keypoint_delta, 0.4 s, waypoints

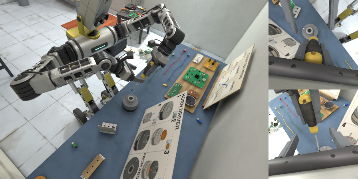R 70 520 532, 75 58 32, 39 0 -92, 84. L 119 516 551, -47 86 -22, -12 19 98, 33. Base. Camera 1538, 8 77 64, 99 -10 0

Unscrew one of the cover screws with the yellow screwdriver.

R484530498512499494502497480 L482494477545516487495508531
